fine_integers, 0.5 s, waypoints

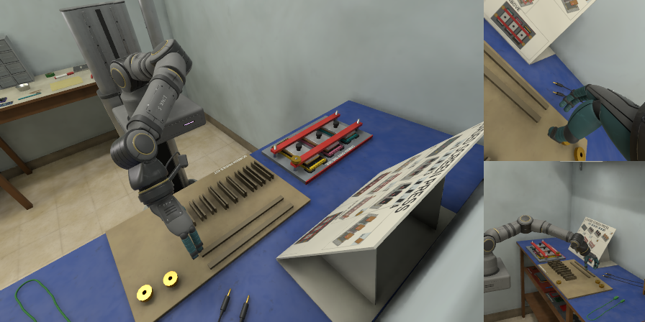R 648 -117 861, 0 0 -100, 100 -1 0, 39, tips 13 14 104, 20 65 105, 6 66 105. Base. Camera 941 -152 1288, -64 41 -64, 59 80 -9
64792,-11656,86142,-22318,-22069,51,3940,1256,1351,10396,1952,6542,10488,579,6560,10494,0,0,0

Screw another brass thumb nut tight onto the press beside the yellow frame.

66119,-18273,83452,-23451,-20890,-53,3930,1275,1359,10398,1947,6537,10490,577,6617,10508,1,-17,1
